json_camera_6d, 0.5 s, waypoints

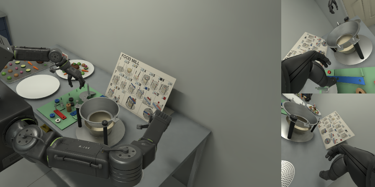R 54 182 1174, -6 79 61, 2 -61 80, 40, tips 13 14 105, 20 66 105, 5 66 105, -8 34 55, -18 33 50. L -359 -42 1471, -4 80 60, -99 -12 8, 38, tips 13 -14 105, 20 -65 106, 5 -64 105, -8 -34 55, -18 -32 49. Base. Camera 1063, 5 -80 -60
{"right": {"position": [0.054, 0.182, 1.174], "rotation": [-0.998, -0.054, -0.020, 0.017, -0.606, 0.795], "gripper": 0.040, "thumb": [0.013, 0.014, 0.105], "index": [0.020, 0.066, 0.105], "middle": [0.005, 0.066, 0.105], "ring": [-0.008, 0.034, 0.055], "little": [-0.018, 0.033, 0.050]}, "left": {"position": [-0.359, -0.042, 1.471], "rotation": [-0.135, 0.589, -0.797, -0.990, -0.116, 0.083], "gripper": 0.038, "thumb": [0.013, -0.014, 0.105], "index": [0.020, -0.065, 0.106], "middle": [0.005, -0.064, 0.105], "ring": [-0.008, -0.034, 0.055], "little": [-0.018, -0.032, 0.049]}, "base": [0.000, 0.000, 0.000]}

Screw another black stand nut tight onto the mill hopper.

{"right": {"position": [0.054, 0.182, 1.175], "rotation": [-0.998, -0.053, -0.019, 0.017, -0.606, 0.796], "gripper": 0.039, "thumb": [0.013, 0.013, 0.105], "index": [0.020, 0.066, 0.105], "middle": [0.005, 0.066, 0.106], "ring": [-0.008, 0.034, 0.055], "little": [-0.018, 0.033, 0.050]}, "left": {"position": [-0.426, -0.009, 1.605], "rotation": [0.353, 0.579, -0.735, -0.935, 0.179, -0.308], "gripper": 0.038, "thumb": [0.013, -0.014, 0.105], "index": [0.020, -0.065, 0.106], "middle": [0.005, -0.065, 0.105], "ring": [-0.008, -0.034, 0.055], "little": [-0.018, -0.032, 0.050]}, "base": [0.000, 0.000, 0.000]}
